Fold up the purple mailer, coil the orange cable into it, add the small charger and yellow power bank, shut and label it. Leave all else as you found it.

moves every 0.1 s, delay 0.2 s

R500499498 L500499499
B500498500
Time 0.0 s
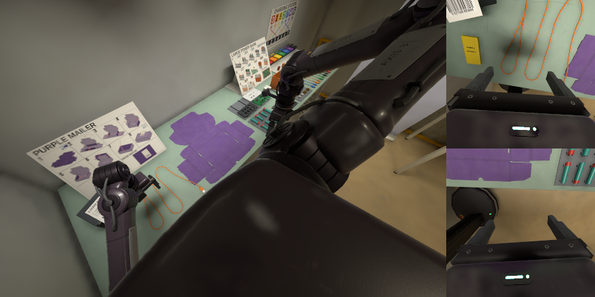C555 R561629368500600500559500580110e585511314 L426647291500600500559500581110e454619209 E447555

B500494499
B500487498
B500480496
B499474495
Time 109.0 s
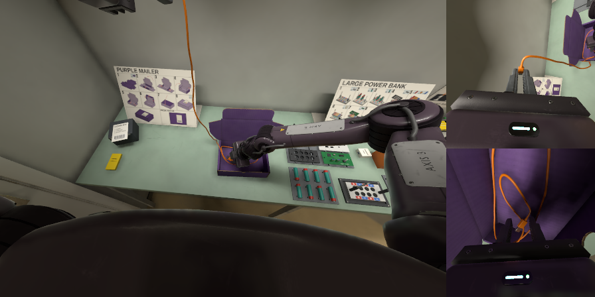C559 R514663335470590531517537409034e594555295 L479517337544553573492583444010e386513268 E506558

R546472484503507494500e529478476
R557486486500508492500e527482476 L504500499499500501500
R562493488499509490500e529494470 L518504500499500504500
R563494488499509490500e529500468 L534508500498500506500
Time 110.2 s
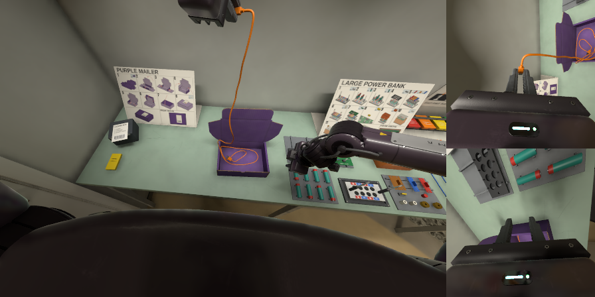C559 R575642320504594534460533414034e628545258 L509524337531565570476576440010e415490278 E506558

R537503493495539512500 L532537505499515516500
R534502494496537511500 L531537506499516517500
R520501496497523507500 L531537507499517516500
R506500498 L530537508499517516500
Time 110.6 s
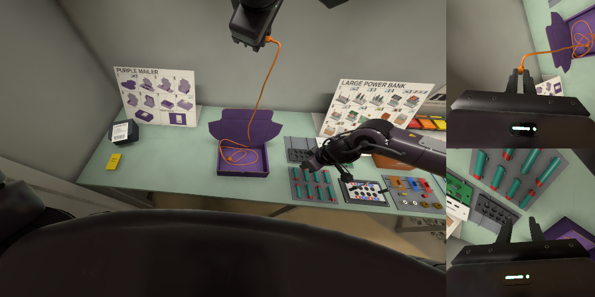C559 R592644317502597524413514452034e631546246 L525537339526572564452567444010e434487283 E506558

L527537510499517515500e539509510
L523537510499517514500e535514512
L518537508501518513500
L512537507503518512500
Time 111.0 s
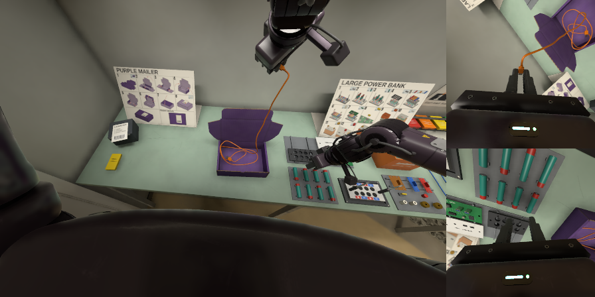C559 R597645316500598521405506470034e632547243 L539554343522580556424550459010e450490289 E506558

L504537504504518512500
L497536502504518512500
L490536499504518511500
R499499499 L483538497504519512500
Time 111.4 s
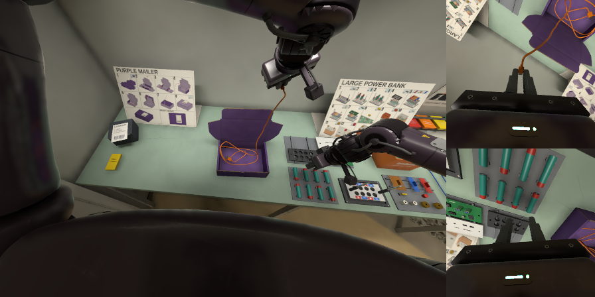C559 R597644316500598521405507470034e632547243 L545571347521583553407534483010e459495293 E506558

L475538496504519512500e493504506
L470537495504519512500e489503505
L466537494504520512500e486504505
L463537493504520513500e486504506
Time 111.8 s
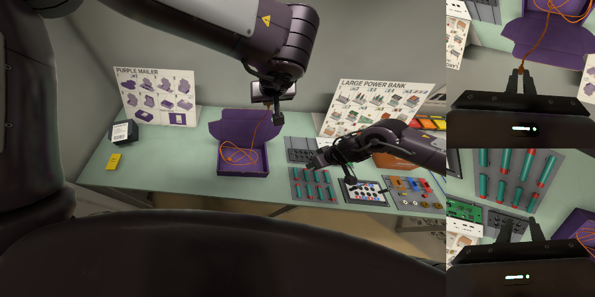C559 R597645316500598521405507470034e632547243 L538588347520583552402516512010e458498296 E506558

L463537492504520513500e488505506
L465538492504520512500e486512511
L471538493504520512500e484522517
L478537494503520512500e486529520
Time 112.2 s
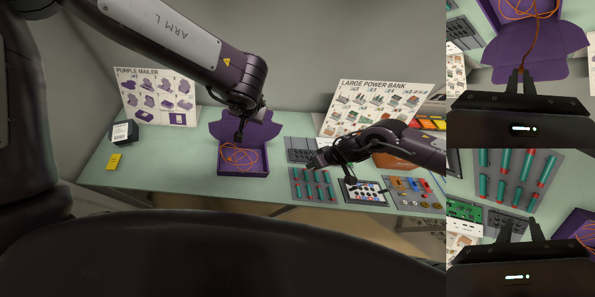C559 R597644316500598521405507470034e632547243 L524605344520584551409496542010e452500298 E506558

L489538495503520510500e490533520
L500537496503521508500e494536519
L510537496502522506500e495540518
L517537496502523505500e496542516
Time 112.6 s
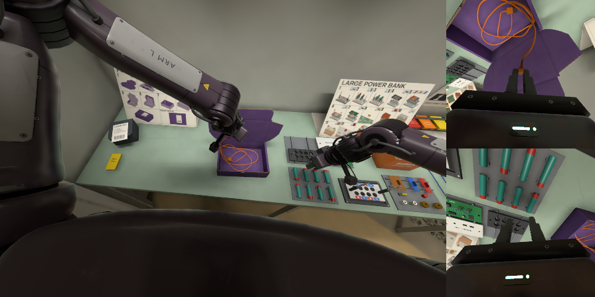C559 R597644316500598521405507470034e632547243 L515621342521585549428479567010e445511306 E506558

L522538496501523505500e500545514
L525537496501522505500e506545511
L527537494500523505500e512543508
L528537493500523505500e520536504
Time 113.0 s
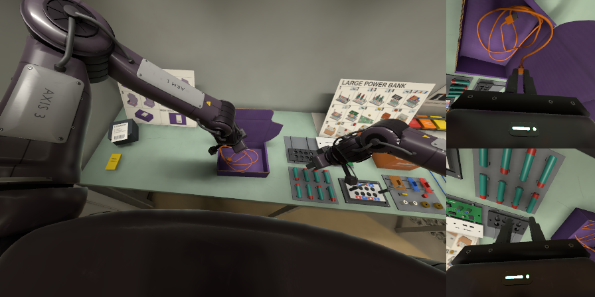C559 R597644316500598521405507470034e632547243 L522638340529586542457472586010e444528313 E506558

L525537494501523506500e522534501
L522535494502522507500e521534499
L515526495502517506500e515527498
L508517497502511504500e513519497
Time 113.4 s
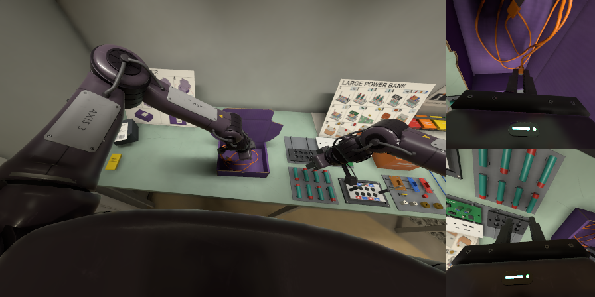C559 R597644316500598521405507470034e632547243 L534655338534589532491470595010e452545315 E506558

L504512498502507503500e511514497
L503510498502506502524e508510498
L502505498501504501500e505506499
Le503504499
